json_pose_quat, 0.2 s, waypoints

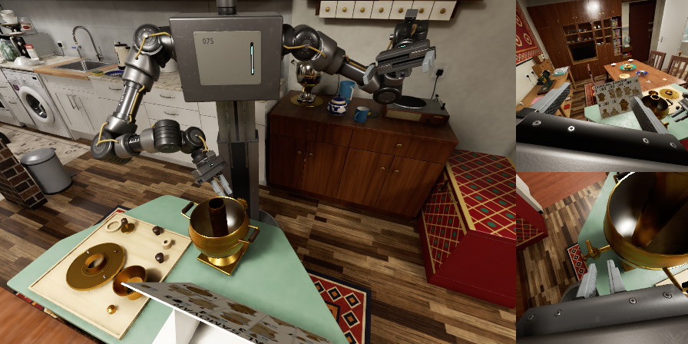R 396 -30 160, 40 49 -77, 78 -63 0, 20. L 445 399 556, 80 -58 -15, -59 -72 -37, 110. Base. Camera 1013 57 713, -80 3 -60, 5 100 -1
{"right": {"position": [0.396, -0.030, 0.160], "rotation": [0.144, -0.850, -0.405, -0.304], "gripper": 0.020}, "left": {"position": [0.445, 0.399, 0.556], "rotation": [0.078, 0.665, -0.365, 0.647], "gripper": 0.110}, "base": [0.000, 0.000, 0.000]}

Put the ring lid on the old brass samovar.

{"right": {"position": [0.390, -0.072, 0.149], "rotation": [0.115, -0.886, -0.325, -0.309], "gripper": 0.030}, "left": {"position": [0.445, 0.398, 0.556]}}
